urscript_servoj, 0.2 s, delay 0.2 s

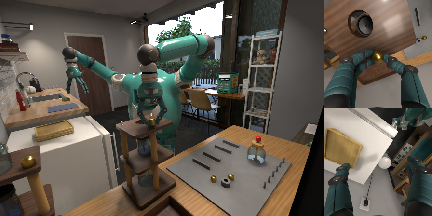R joints 75 126 -43 123 126 -99 -65, 249 -421 1158, 0 -1 -100, 0 100 -1, 126, tips 0 -75 146, 12 74 147, -12 74 147. L joints 130 58 -114 82 -54 79 154, 518 204 1104, 0 0 -100, -45 90 0, 16, tips 0 18 145, 12 -17 147, -12 -13 145. Torso joints 479. Base. Camera 1029 420 1315, -91 -31 -28, -31 95 -5
servoj([1.3019, 2.2065, -0.7507, 2.1385, 2.1929, -1.7236, -1.1265]) # right
rq_move(0) # right
set_thumb([0.000, -0.075, 0.146]) # right
set_index([0.012, 0.074, 0.147]) # right
set_middle([-0.012, 0.074, 0.147]) # right
servoj([2.2653, 1.0131, -1.9967, 1.4344, -0.9347, 1.3860, 2.6943]) # left
rq_move(222) # left
set_thumb([0.000, 0.018, 0.145]) # left
set_index([0.012, -0.017, 0.147]) # left
set_middle([-0.012, -0.013, 0.145]) # left
set_torso([0.479])
set_base([0.000, 0.000, 0.0000])

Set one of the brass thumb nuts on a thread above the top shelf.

servoj([2.2396, 1.0222, -1.9583, 1.4452, -0.9610, 1.3935, 2.5048]) # left
rq_move(253) # left
set_thumb([0.000, -0.003, 0.135]) # left
set_index([0.012, 0.002, 0.139]) # left
set_middle([-0.012, 0.001, 0.139]) # left
set_base([0.000, 0.000, -0.0001])
